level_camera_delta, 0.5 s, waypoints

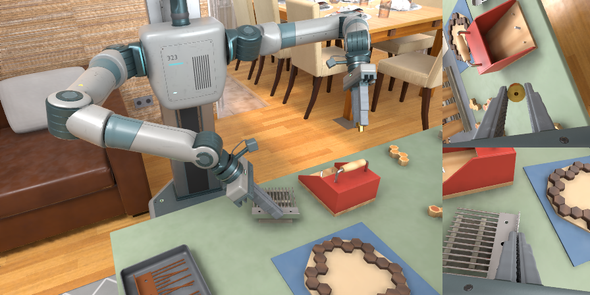R 103 611 616, 64 77 -5, -7 0 -100, 2. L 395 510 877, -6 76 -64, -8 64 77, 29. Camera 653, -4 55 84, 100 7 0

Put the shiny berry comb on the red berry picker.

R513442519500498500498 L500500500500500500494
